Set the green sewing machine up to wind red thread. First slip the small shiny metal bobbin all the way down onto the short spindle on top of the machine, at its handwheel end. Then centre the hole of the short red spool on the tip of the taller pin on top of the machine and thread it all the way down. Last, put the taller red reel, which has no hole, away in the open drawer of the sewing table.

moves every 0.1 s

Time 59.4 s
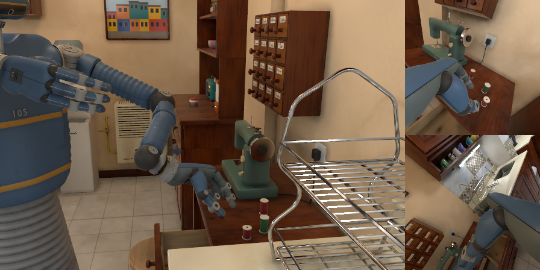C516 R419535516575527560559511420154t526483696i537667699m507668700r478668694e272460454 L519642535561570463448500415029t526463698i527387700m511430619r481436606e455573635

hold
hold
hold
L499498500
L503501497t500498500i500503500
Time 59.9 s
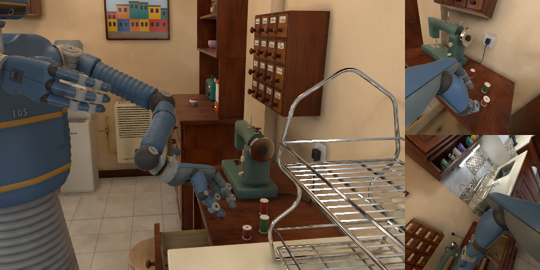C516 R419535516575527560559511420154t526483696i537667699m507668700r478668694e272460454 L519642535560570463447500415029t526463698i527387700m511430619r481436606e456573635

L511506492t501494499i501506499m500500497r500500497
L522513485t500497500i500503500m499500500r501500500
L531520479t500501500i499500500m500500501r500500501
L533523477i499498500r500500502
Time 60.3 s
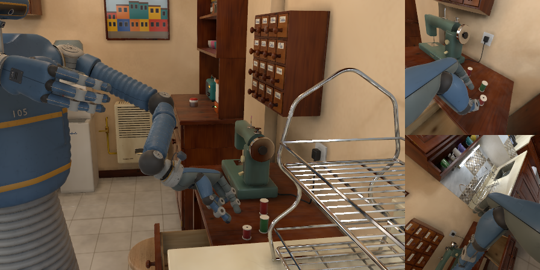C516 R419535516575527560559511420154t526483696i537667699m507668700r478668694e272460454 L524646531560571463447500415024t526460698i528390700m510430619r482436606e454573630

L531525480
L524522484
R498498501 L516519490e487511477
L509512494e489510484
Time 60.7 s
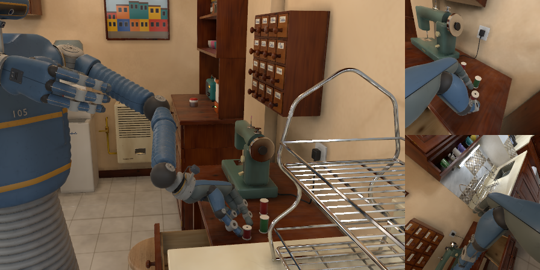C516 R419535516575527560559511420154t526483696i537667699m507668700r478668694e272460454 L533654525560571463447500415027t526462698i527389700m511430620r482435607e451575621

L504506498
L501502500
hold
hold
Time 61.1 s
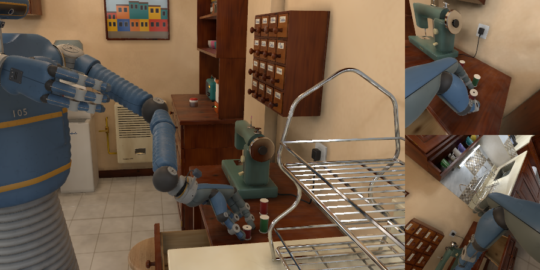C516 R419535516575527560559511420154t526483696i537667699m507668700r478668694e272460454 L535656524560571463447500415027t526462698i527389700m511430620r482435607e449577620

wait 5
L500499502
hold
hold
L499498501t500492500i501507500
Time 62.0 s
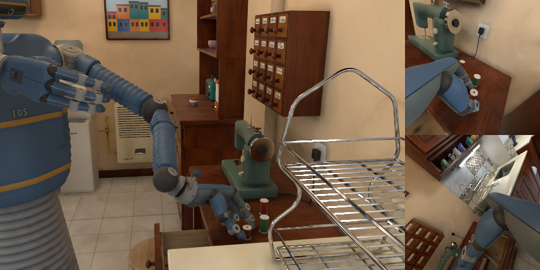C516 R419535516575527560559511420154t526483696i537667699m507668700r478668694e272460454 L535656524560570463447500415027t526462698i527389700m511430620r482435607e449577620

Lt500488500i501511500
Lt500488500
Lt500490500i501511500
Lt500498500i500503500
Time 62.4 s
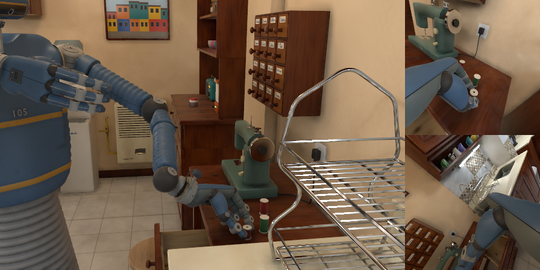C516 R419535516575527560559511420154t526483696i537667699m507668700r478668694e272460454 L535656524560570463447500415009t526449698i529400700m511430620r482435607e449577620

Lt500499499i500503499m500500499r500500499
Lt501494498i501506498m500500495r500500495
Lt501489497i501510497m500501495
Lm500501495r500500495
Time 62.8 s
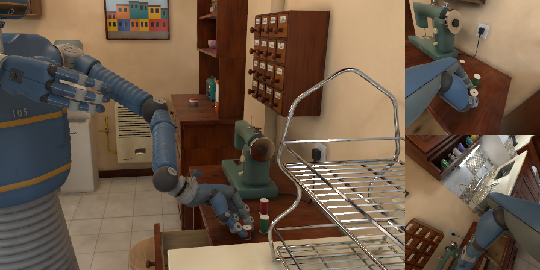C516 R419535516575527560559511420154t526483696i537667699m507668700r478668694e272460454 L535656524560570463447500415007t527449697i529403699m511430616r482435603e449577620

Lt501489497i501510497m500500495r500500495
Lm500500495
Lm500500495r500499495
Lm500500495r500499496
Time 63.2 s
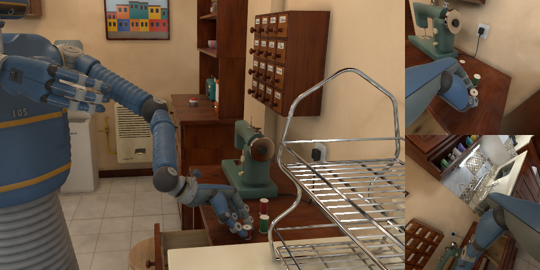C516 R419535516575527560559511420154t526483696i537667699m507668700r478668694e272460454 L535656524560570463447500415006t527448697i529403699m511430610r482435597e449577620

Lm500500495r500499496
Lm500500495r500499496
L499494501m500500495
L499488501m500499497r500498497
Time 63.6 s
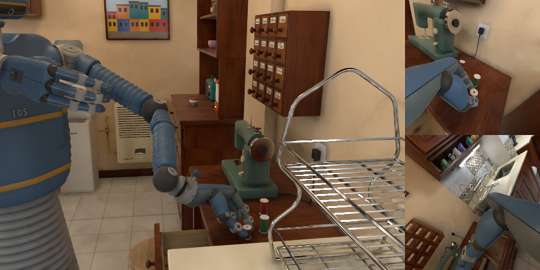C516 R419535516575527560559511420154t526483696i537667699m507668700r478668694e272460454 L535656524560570463447500415006t527448697i529403699m511430604r482434592e449577620

L499477502m500498498
L499467503500500501500
L499457509
L499449517500499501500
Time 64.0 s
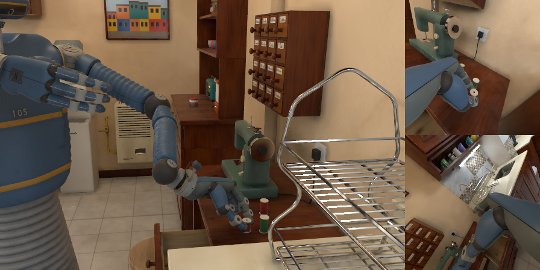C516 R419535516575527560559511420154t526483696i537667699m507668700r478668694e272460454 L534648525560571462447500415006t527448697i529403699m511428602r482432590e452573623

L498446528e517478529
L498446541500498500500e517480539
L497447550500497500500e516481547
L497449556e515480550
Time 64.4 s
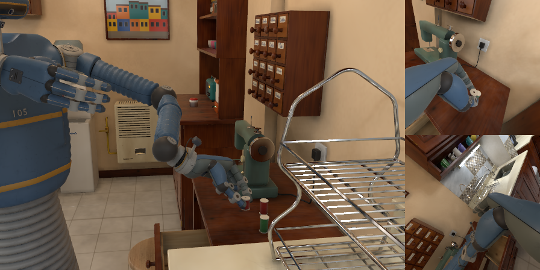C516 R419535516575527560560511420154t526483696i537667699m507668700r478668694e272460453 L534632535560571463448500414006t527448697i529403699m511428602r482432590e458566635

L497449558500497500500e513479550
L497450559501497500500e510479550
L496450559501496500500
L496450558
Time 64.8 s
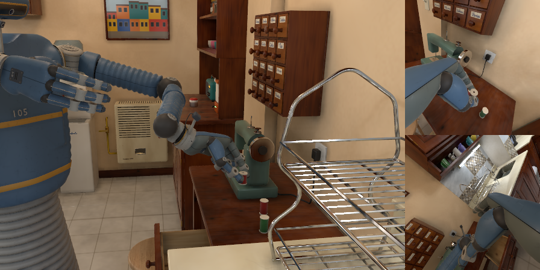C516 R419535516575527560559511420154t526483696i537667699m507668700r478668694e272460453 L533617553562570465450500413006t527448697i529403699m511428602r482432590e462559653

L496449558501496500500
L496450558501496500500
L497450559e499479546
L497452559500496501500
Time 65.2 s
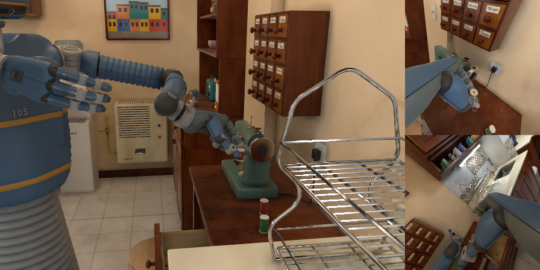C516 R419535516575527560560511420154t526483696i537667699m507668700r478668694e272460453 L532602571563570467453500412006t527448697i529403699m511428602r482432590e463551669

L499455561500496501500
L501458562500496500500
L503462564501496500500
L506465565501496500500e486485551
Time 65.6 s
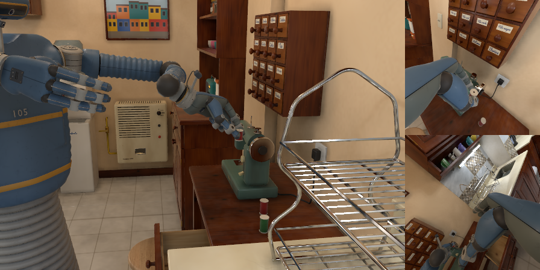C516 R419535516575527560559511420154t526483696i537667699m507668700r478668694e272460453 L532589590564570468456499410006t527448697i529403699m511428602r482432590e460545686

L508469567
L510473569501496500500
L512476571
L513478571501496500500
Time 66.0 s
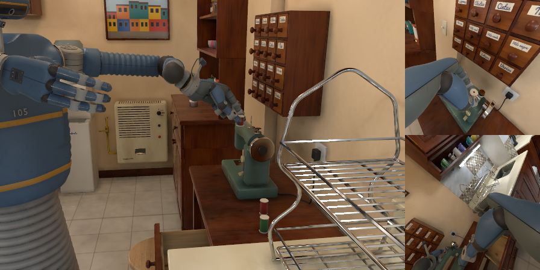C516 R419535516575527560559511420154t526483696i537667699m507668700r478668694e272460453 L536581611564571471459499409006t527448697i529403699m511428602r482432590e454540704

L515480567
L516483561500496500500
L519487547
L523491529e494499509
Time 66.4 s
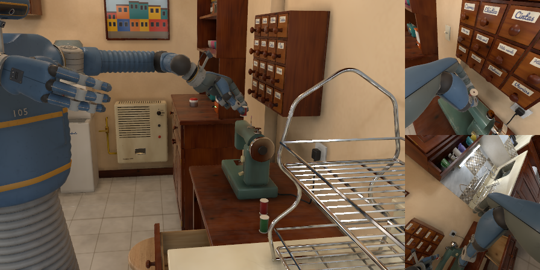C516 R419535516575527560559511420154t526483696i537667699m507668700r478668694e272460453 L541576631565571472462499408006t527448697i529403699m511428602r482432590e446535718

L523495512501498499500e502505497
L521498501
L515499497
hold
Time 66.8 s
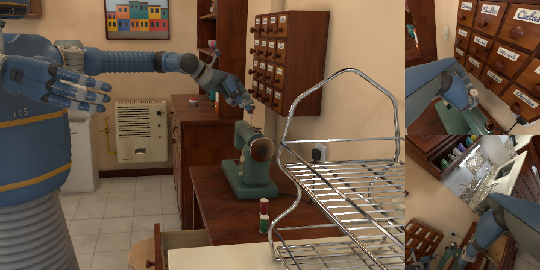C516 R419535516575527560559511420154t526483696i537667699m507668700r478668694e272460453 L549575634565571474463500407006t527448697i529403699m511428602r482432590e446536717

hold
hold
hold
hold
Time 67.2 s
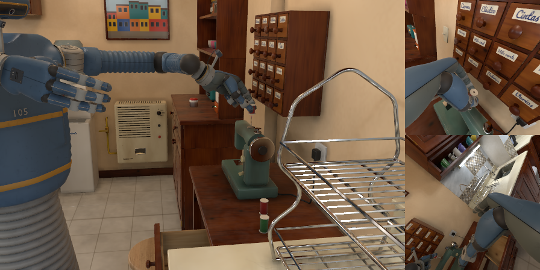C516 R419535516575527560559511420154t526483696i537667699m507668700r478668694e272460453 L549575633566571474463500407006t527448697i529403699m511428602r482432590e447536717

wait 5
L498497499
L498497498
hold
L498497498
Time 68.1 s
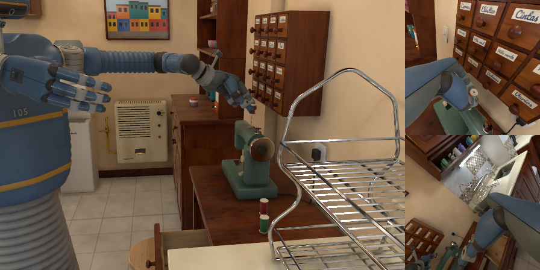C516 R419535516575527560559511420154t526483696i537667699m507668700r478668694e272460453 L549575633566571474463500407006t527448697i529403699m511428602r482432590e447536716

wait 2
L498498499
L497498499
L497500498
L497502498500501500500
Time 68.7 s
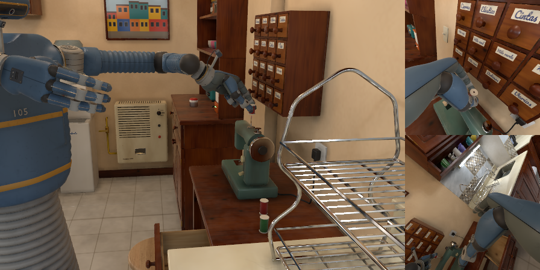C516 R419535516575527560559511420154t526483696i537667699m507668700r478668694e272460453 L549575633566571474463500407006t527448697i529403699m511428602r482432590e447536716

L498504499
L498505500
L498505500
L498505500
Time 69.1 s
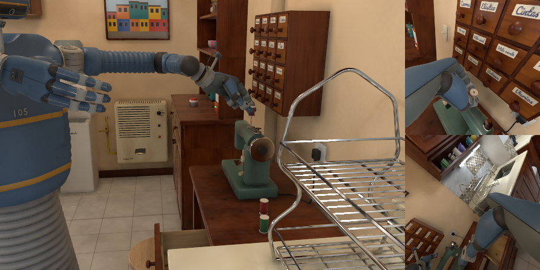C516 R419535516575527560559511420154t526483696i537667699m507668700r478668694e272460453 L549577632565571474462500407006t527448697i529403699m511428602r482432590e447537716

L498505500
L498506500
L498506500
L498506500
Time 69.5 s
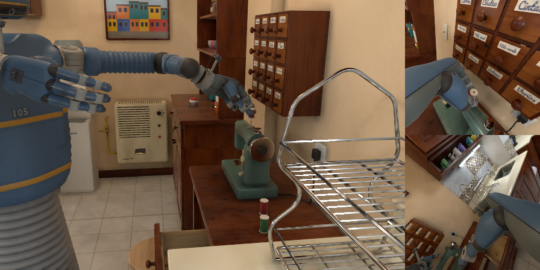C516 R419535516575527560559511420154t526483696i537667699m507668700r478668694e272460453 L549580632565571474462500407006t527448697i529403699m511428602r482432590e447537717

L499505500
L499505500
L499505500
L498506500
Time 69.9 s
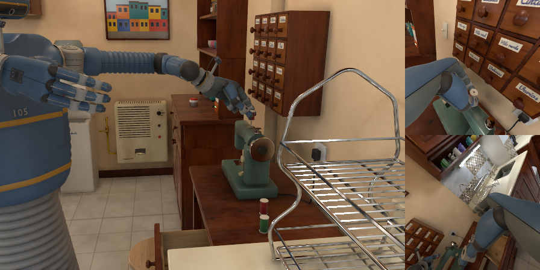C516 R419535516575527560559511420154t526483696i537667699m507668700r478668694e272460453 L549582632565571474462500407006t527448697i529403699m511428602r482432590e447538717

L498506500
L498506500
L498505500
L498505500
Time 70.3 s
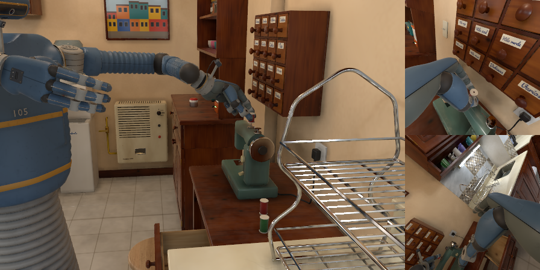C516 R419535516575527560559511420154t526483696i537667699m507668700r478668694e272460453 L549584632565571474462500407006t527448697i529403699m511428602r482432590e447538717

L498505499
L498505499
L498505499
L498506500
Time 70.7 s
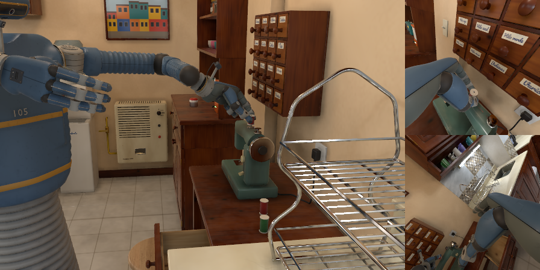C516 R419535516575527560559511420154t526483696i537667699m507668700r478668694e272460453 L549587632565571474462500407006t527447697i529403699m511428602r482432590e447538716

L498506500
L498506500
L499504500
hold
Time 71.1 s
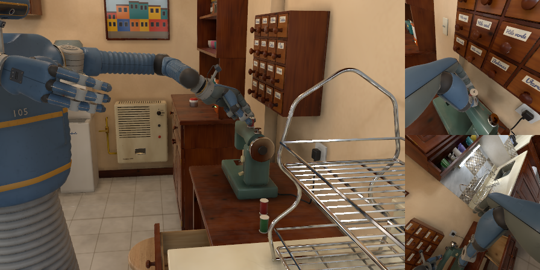C516 R419535516575527560559511420154t526483696i537667699m507668700r478668694e272460453 L549589632566571474462500407006t527447697i529403699m511428602r482432590e447539717

hold
L498498500
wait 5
Lt501494499i501506499r500499500
Lt500499500i500502500r500499500
Lt500501500i500499500r500501500
Lt500502500i500498500r500501500
Lt500503500i500497500
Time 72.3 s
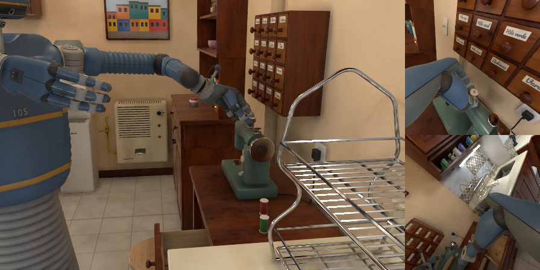C516 R419535516575527560559511420154t526483696i537667699m507668700r478668694e272460453 L549589632565571474462500407009t527449697i529401699m511428602r482432590e447539717

Lt500506500i499494500m500501502r500500502
Lt500507500i499493500m500503506r500502508
Lt500506500m500504508r500504510
Lm499501511r500503510
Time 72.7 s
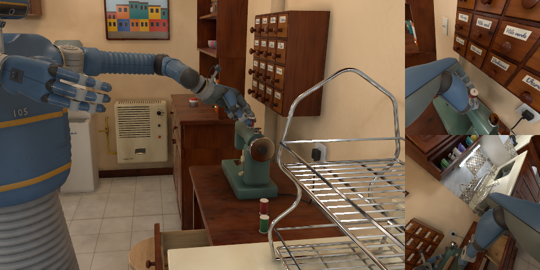C516 R419535516575527560559511420154t526483696i537667699m507668700r478668694e272460453 L549589632565571474462500407018t527456697i528394699m511431607r482435597e447539717

Li500498500m499500507r500501508
L497496500t500506500i499494500m500500506
L492494502m500500504r500499503
L484491505m500500504r500500502
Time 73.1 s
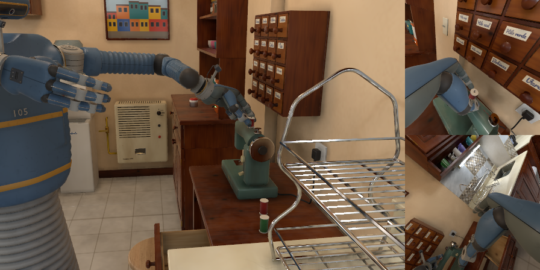C516 R419535516575527560559511420154t526483696i537667699m507668700r478668694e272460453 L549589632565571474462500407025t527461697i528389700m511432616r482436605e447539717

L474488508m500499503r500500501
L467488507500499500500m500499502
L463495496500498501500m500498502
L463505481500497503500
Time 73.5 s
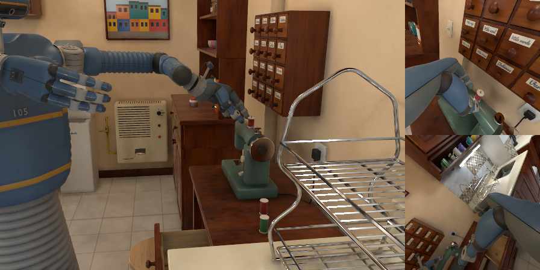C516 R419535516575527560559511420154t526483696i537667699m507668700r478668694e272460453 L540586635566571474463500407028t526463697i527387700m511431619r482436606e444537721

L466518464501496505500
L469527451502494506500e531520447
L470533443502494506500
L470535440502493506500
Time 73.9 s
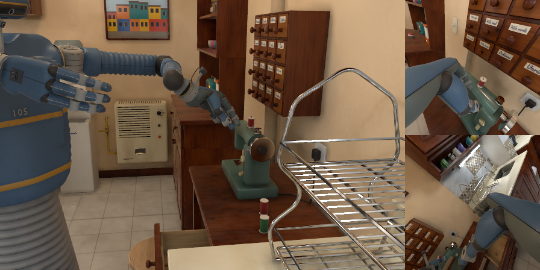C516 R419535516575527560559511420154t526483696i537667699m507668700r478668694e272460453 L530593623564574478468499405029t526463697i527387700m511430620r482436606e451541709

L470536440502494506500
L471534440501494506500e527509427
L475534442501494506500e524498427
L480533443501494506500e522488425
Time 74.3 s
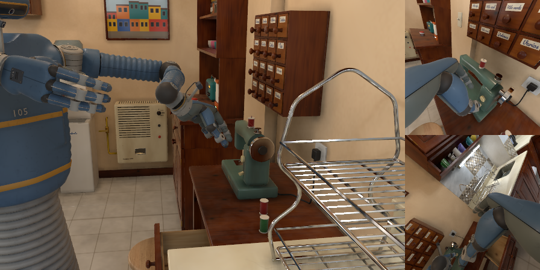C516 R419535516575527560559511420154t526483696i537667699m507668700r478668694e272460453 L522605605561578483475499403029t526463697i527387700m511430620r482436606e460546687

L488532446501494507500e517487427
L495531448501495507500e513486428
L504529451501495507500e509485430
L512529454501495507500e506480429
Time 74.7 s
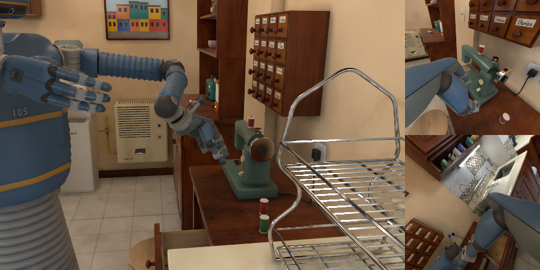C516 R419535516576527560559511420154t526483696i537667699m507668700r478668694e273460453 L519616588557582489482499402029t526463697i527387700m511430620r482436606e464542665

L521528456501495507500e502478428
L529526459500495506500e499476426
Re503503498 L536523462500495506500e494485429
L540521467500496505500
